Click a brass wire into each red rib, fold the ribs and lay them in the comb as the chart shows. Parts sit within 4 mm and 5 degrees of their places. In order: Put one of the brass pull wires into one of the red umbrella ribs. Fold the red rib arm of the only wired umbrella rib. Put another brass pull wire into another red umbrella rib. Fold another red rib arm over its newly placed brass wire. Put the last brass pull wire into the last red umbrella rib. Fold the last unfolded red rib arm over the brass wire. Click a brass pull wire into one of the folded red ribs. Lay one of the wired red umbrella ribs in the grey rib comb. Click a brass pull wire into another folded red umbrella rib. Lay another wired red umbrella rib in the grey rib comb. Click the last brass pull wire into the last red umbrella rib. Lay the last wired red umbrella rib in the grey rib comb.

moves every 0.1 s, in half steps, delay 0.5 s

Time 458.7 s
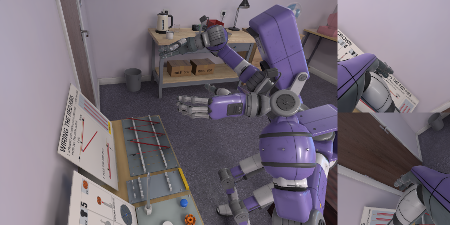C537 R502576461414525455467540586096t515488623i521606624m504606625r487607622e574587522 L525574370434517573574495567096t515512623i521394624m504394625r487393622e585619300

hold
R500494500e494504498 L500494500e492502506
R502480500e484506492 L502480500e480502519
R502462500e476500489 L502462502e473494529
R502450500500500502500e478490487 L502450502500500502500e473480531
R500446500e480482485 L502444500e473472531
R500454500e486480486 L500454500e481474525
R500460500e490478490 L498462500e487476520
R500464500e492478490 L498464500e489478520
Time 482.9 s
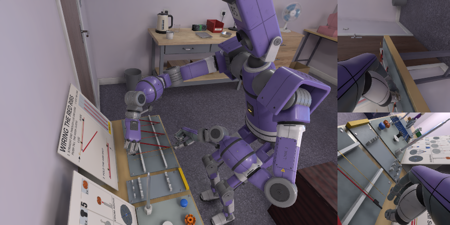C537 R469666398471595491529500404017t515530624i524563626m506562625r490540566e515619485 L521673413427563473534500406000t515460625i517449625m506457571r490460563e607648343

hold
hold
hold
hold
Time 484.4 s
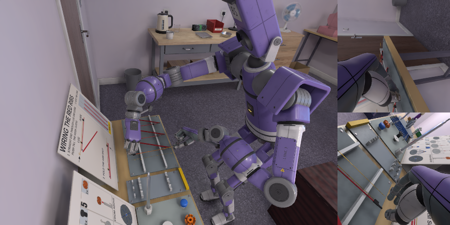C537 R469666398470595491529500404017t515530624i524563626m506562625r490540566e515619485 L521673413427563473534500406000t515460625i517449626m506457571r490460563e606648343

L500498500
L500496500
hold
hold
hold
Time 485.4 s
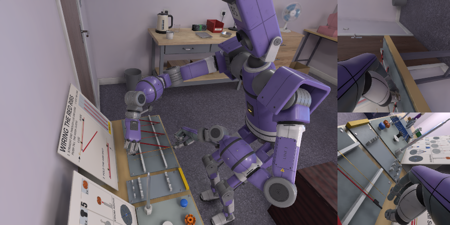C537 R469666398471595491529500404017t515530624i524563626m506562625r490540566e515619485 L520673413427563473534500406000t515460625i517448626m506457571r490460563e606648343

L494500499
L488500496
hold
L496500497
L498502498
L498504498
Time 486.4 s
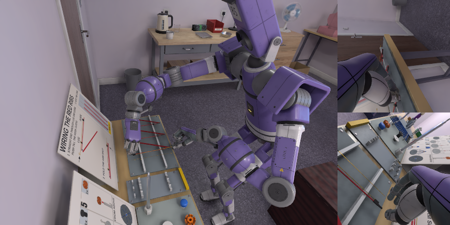C537 R469666398470595491529500404017t515530624i524563626m506562625r490540566e515619485 L519673412427563473534500406000t515460625i517448626m506457571r490460563e605648343

hold
hold
R518500513501510494500 Lt501497499
R534500528502520486500 Lt500501500
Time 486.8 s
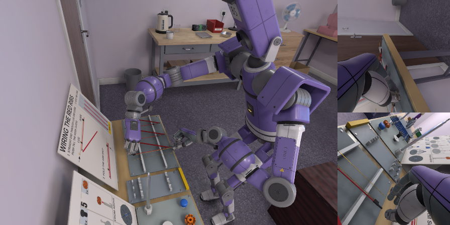C537 R469666398471595491529500404017t515530624i524563626m506562625r490540566e515619485 L519675412427563473534500406000t515460625i517448626m506457571r490460563e606648343

R543500535501524482500 Li500499500
R543498533501524482500 Lt500501500i500498501
R545500533501524480500 Lt500501500i499496501
R543500533503524480500 L502498500t500502500i499495501
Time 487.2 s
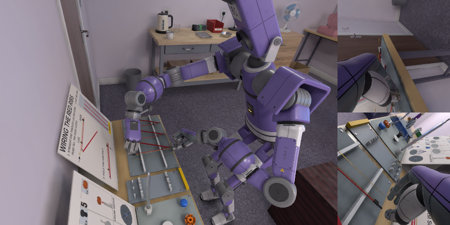C537 R471666398472596492526499404017t515530624i524563626m506562625r490540566e515619487 L519675412427563473534500406000t515460625i517448626m506457571r490460563e606648343

R541498533503524482500 L510494502500500498500t500507500i498490500m500500501r500500501
R543500535501524480500e509500544 L516488500501500496500t500505499i499492499m500500502r500500502
R539508532501522482500 L520478489504502490500t501502499i500495499m500500502r500500503
R534518526502520484500 L520470477507504483500m500500502
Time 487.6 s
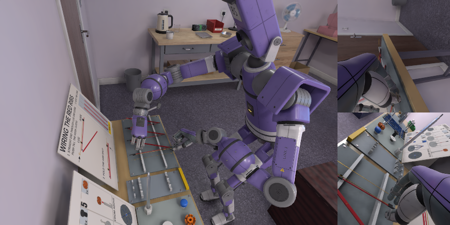C537 R480666406483599497509498400017t515530624i524563626m506562625r490540566e516621497 L519675412427563473534500406000t514463625i516447626m506457571r490460563e606648343

R520528513501512492500 L519464467508504475500
R507532505 L518462460508504473500m500500501
R500528502 L516464462508506473500
R500522500 L513468466508504475500
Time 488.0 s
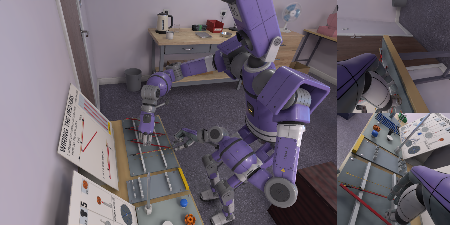C537 R490666413496600499491499400017t515530624i524563626m506562625r490540566e518621506 L522672411429566475534500406005t515468624i516439625m506456573r490460565e606646341

L507480479506502485500
R500504500
hold
L500500500
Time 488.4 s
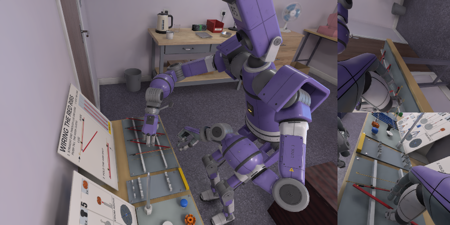C537 R492672415500600500486500401017t515530624i524563626m506562625r490540566e520624508 L526665404441579481530499405005t515467624i516439625m506456574r490460566e604634331

Rt500503500i500497500m500497500
Rt500505500i500494500m500495500
Rt500505500m500495500
Rt500505500i500494500m500494500
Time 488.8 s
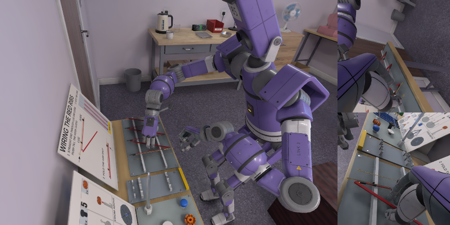C537 R492674415499600500486500401017t515530624i524563626m506562625r490540566e521625508 L527663402446583484529500404005t515467624i516439625m506456574r490460566e603630328

Rt500505500i500494500m500494500
Rt500505500i500494500m500494500
Rt500502499i500498499m500499499
Rt500506497i499497498m500498498r500500499
R500502500t501511496i498496498m500496497r500500497
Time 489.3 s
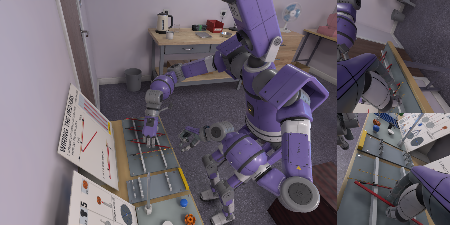C537 R492674415499600500486500401006t515536625i524557626m506557626r490540566e521625508 L527663402446583484529500404005t515467624i516439625m506456574r490460566e603630328

Rt501512496i498495498m500495497
Rr500500497
Ri499494498r500500497
R500498500m499495498
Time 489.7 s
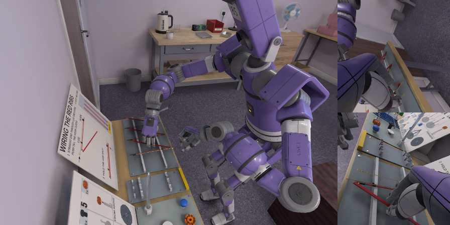C537 R492674415499600500486500401002t515537625i524553626m506554626r490540566e521625508 L527663402446583484529500404005t515467624i516439625m506456574r490460566e603630328

R500488500500500498500r500500497
R498474500501500496500
R490458496504500486500r500501497
R485450494508500477500
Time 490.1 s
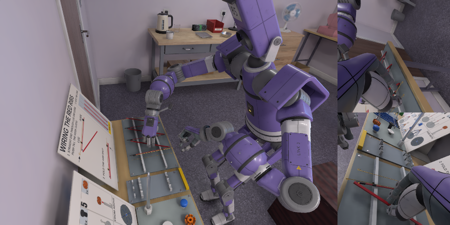C537 R492674415499600500486500401000t515538624i523553625m507554625r490540562e521625508 L527663402446583484529500404005t515467624i516439625m506456574r490460566e603630328

R485452492511500469500
R485462494512500463500r500501499
R487470494512500461500
R491478495509500465500
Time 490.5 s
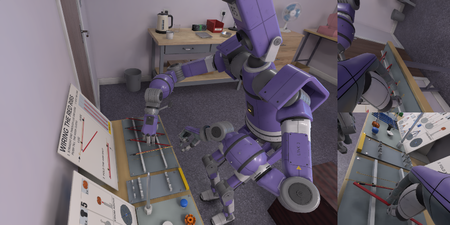C537 R492669415504600501486501401000t515538624i524553626m506554625r490540559e519623507 L527663402446583484529500404005t515467624i516439625m506456574r490460566e603630328

R496486497505500479500r500501499
R498494500503500492500
hold
R500500500
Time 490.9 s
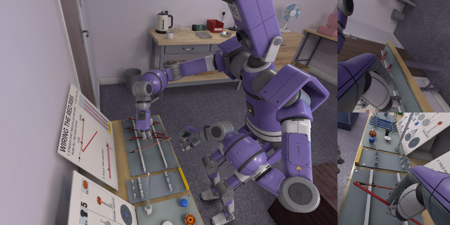C537 R490661414529595509488512402000t515538624i524553626m506554625r490542557e515617496 L527663402446583484529500404005t515467624i516439625m506456574r490460566e603630328

hold
R500502500500500502500
R500510500496500514500
R500518500492500523500e505506535
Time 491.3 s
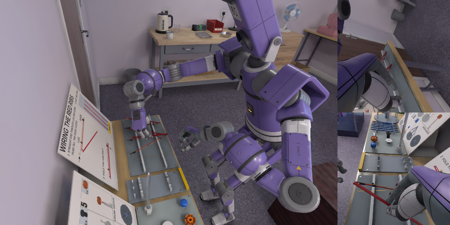C537 R489658413537592511489516402000t515538624i524553626m506554625r490543556e514616492 L527663402446583484529500404005t515467624i516439625m506456574r490460566e603630328

R502522502491500529500
R502520502491500531500
R502524500489500531500
R502528500489500531500
R500530500491500529500
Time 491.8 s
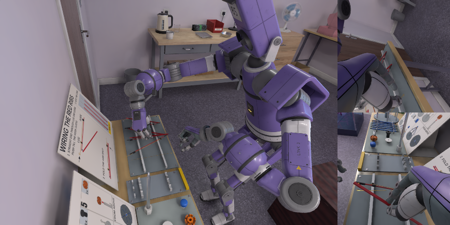C537 R489660413532594510488514402000t515538624i524553626m506554625r490543556e514617495 L527663402446583484529500404005t515467624i516439625m506456574r490460566e603630328

R500528500492500527500
R500518500493500517500
hold
hold
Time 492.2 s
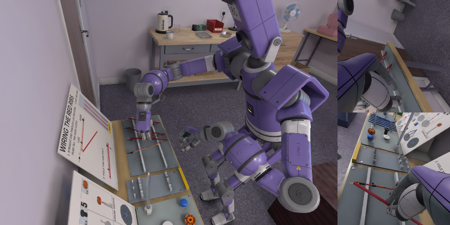C537 R489665413510599503486505401000t515538624i524553626m506554625r490543556e517620503 L527663402446583484529500404005t515467624i516439625m506456574r490460566e603630328

hold
R501510496495504493500
R501520494489508490500
R501522496491506493500
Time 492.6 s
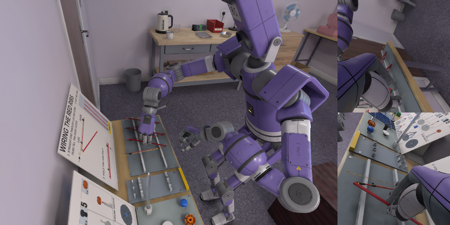C537 R488669413495600498486497401000t515538624i524553626m506554625r490543556e519623507 L527663402446583484529500404005t515467624i516439625m506456574r490460566e603630328

R500516500
R500510500
R500508500
R500504500
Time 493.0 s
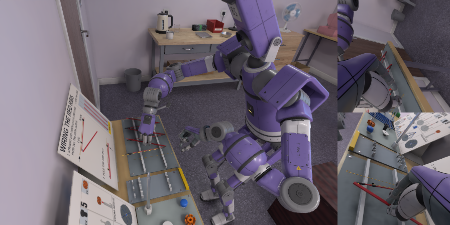C537 R488671412497600496484496401000t515538624i524553626m506554625r490543556e520624507 L527663402446583484529500404005t515467624i516439625m506456574r490460566e603630328

hold
hold
hold
hold
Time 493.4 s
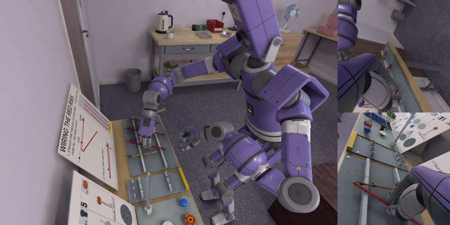C537 R488674412499600493482493402000t515538624i524553626m506554625r490543556e521626507 L527663402446583484529500404005t515467624i516439625m506456574r490460566e603630328

hold
Rt501505499i499497499m500497499 L481506505496500512500
Rt499500500i500499500m500499500 L462516510492500523500
Rt500499500i500501500m500501500 L455526513492500527500
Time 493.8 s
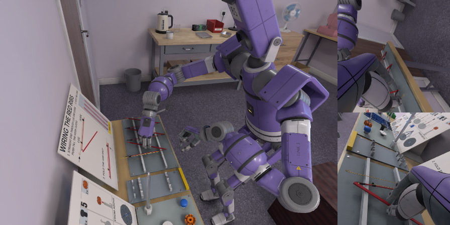C537 R488674412499600493482493402000t515538624i524553626m506554625r490543556e521626507 L527663402446583484529500404005t515467624i516439625m506456574r490460566e603630328

Rt500499500i500502500m500502500 L462530512492500525500
Rt500498500i500503500m500503500 L478534509496500516500
R500498500t500498500i500503500m500503500 L493534505497500508500
R500492500t500494500i500507500m500507500r500499504 L500522500
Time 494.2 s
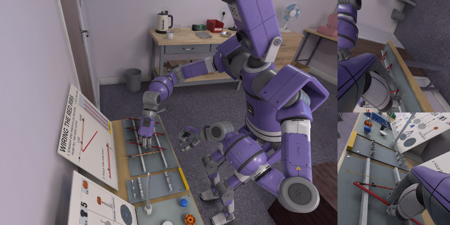C537 R488674412499600493482493402001t515538624i523554626m506554625r490543556e521626507 L525664402442580482529500404005t515467624i516439625m506456574r490460566e603633330

R500484500t500496500r500499505
R498466500r500499505
R494452501500496502500r500499505
R474456508500486510500r500499505
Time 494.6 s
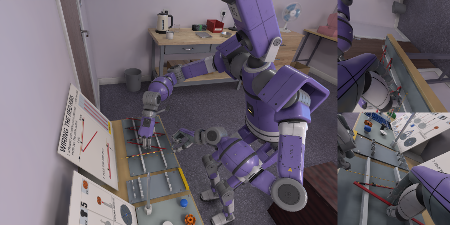C537 R488674412499600493482493402006t515536624i524556626m506556626r490543556e521626507 L518670404432570479529500404005t515467624i516439625m506456574r490460566e604639335

R453472515503476517500
R442490519503472521500
R440500519503470523500
R440506521505470523500
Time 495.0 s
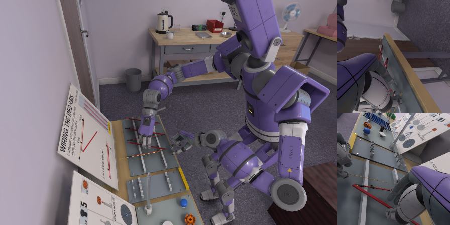C537 R488669412499600493482493402016t515531624i524562626m506563626r490541561e520623508 L518672404431569479529500404005t515467624i516439625m506456574r490460566e604640335

R440506519505470523500
R442506519505470523500
R447506518503474521500
R466504511502484512500
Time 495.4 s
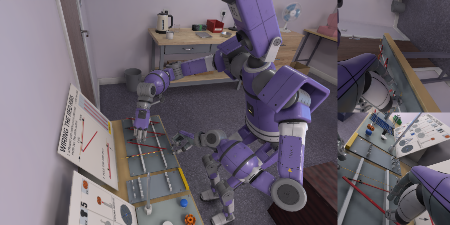C537 R478664415488599493500493400017t515531624i524562626m506563626r490540565e518620506 L518672404431570479529500404005t515467624i516439625m506456574r490460566e604640335

R487502504501494506500
hold
hold
L495504503
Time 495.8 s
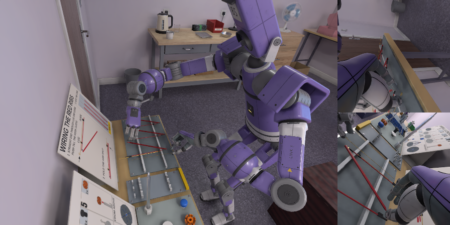C537 R465666420474596492522498403017t515531624i524562626m506563626r490540566e516619502 L518671404431570479529500404005t515467624i516439625m506456574r490460566e604639335

L493510505
L495512505
L500512502
L500510500
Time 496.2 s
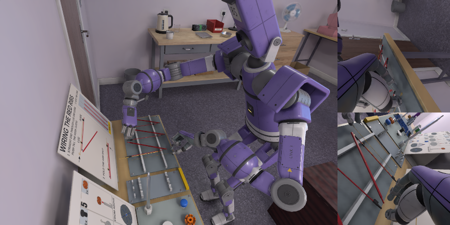C537 R462666420470595491527500404017t515531624i524562626m506563626r490540566e516619502 L518671404431570479529500404005t515467624i516439625m506456574r490460566e604639335

L500506500
L501504496
L501504494
L501504494
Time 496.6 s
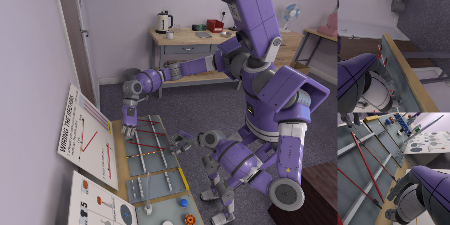C537 R462666420470595491527500404017t515531624i524562626m506563626r490540566e516619502 L517673405431570479529500404005t515467624i516439625m506456574r490460566e604641336

hold
L500500498
hold
hold
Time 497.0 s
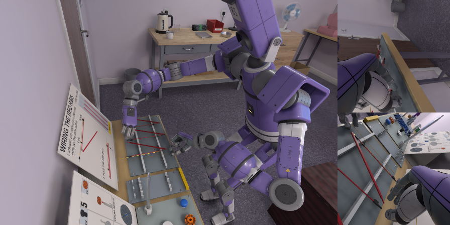C537 R462666420470595491527500404017t515531624i524562626m506563626r490540566e516619502 L517675405431570479529500404005t515467624i516439625m506456574r490460566e604641336

hold
hold
hold
hold
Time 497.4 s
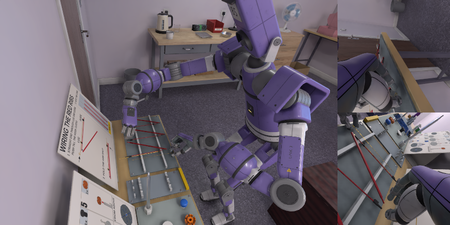C537 R462666420470595491527500404017t515531624i524562626m506563626r490540566e516619502 L517675404431570479529500404005t515467624i516439625m506456574r490460566e605640335

hold
hold
Lt500496500i500504500
hold
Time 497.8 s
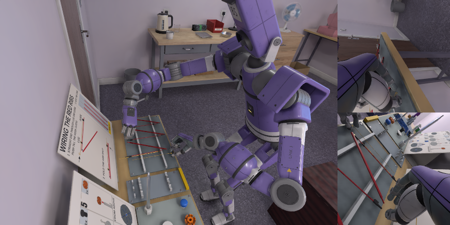C537 R462666420470595491527500404017t515531624i524562626m506563626r490540566e516619502 L517675404431570479529500404005t515467624i516439625m506456574r490460566e605640335

Li500505500
Lt500497500i501505500
Lt500497500i501505500
Li501505500
Lt499497501
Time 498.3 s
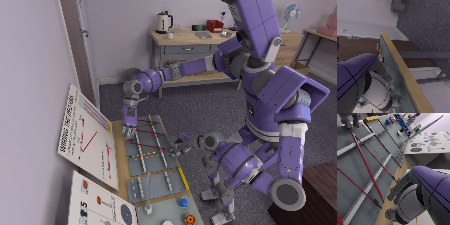C537 R462666420470595491527500404017t515531624i524562626m506563626r490540566e516619502 L517675404431570479529500404001t515465624i516442625m506456574r490460566e605640335

Lt500496500
Lt500498499i500504499
Lm500500498r500500498
hold
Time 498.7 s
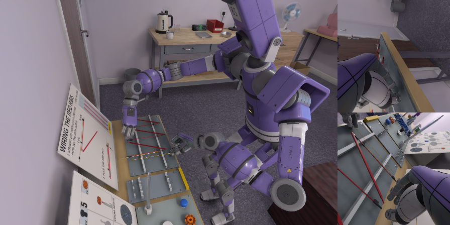C537 R462666420470595491527500404017t515531624i524562626m506563626r490540566e516619502 L517675404431570479529500404000t515461624i517447626m506456574r490460566e605640335

Lm500500497r500500498
Lt501497499r500500498
hold
hold
